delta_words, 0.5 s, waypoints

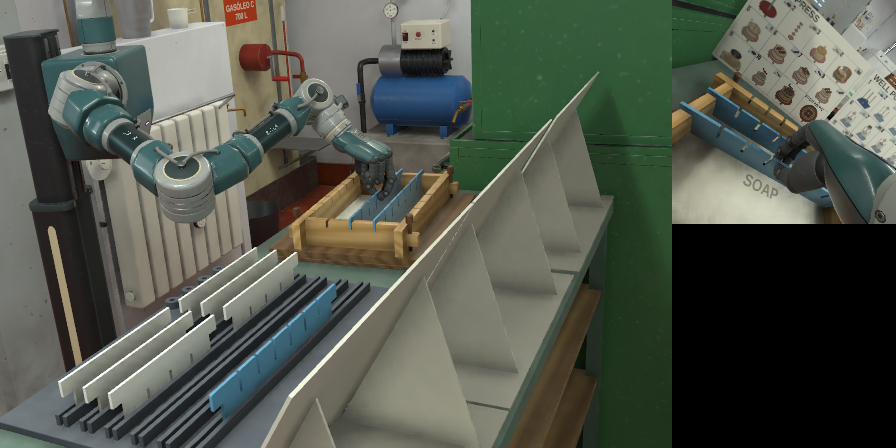R 50 471 1491, 10 100 -2, 92 -9 -39, 0, tips 16 38 124, 24 53 126, 7 53 125, -10 43 55, -22 42 51. Base. Camera 551, -2 34 94, 100 7 0

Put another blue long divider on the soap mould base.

R left 1 down 1 near 1 open 5t500497500i500503500m500502500r500500500l500500500
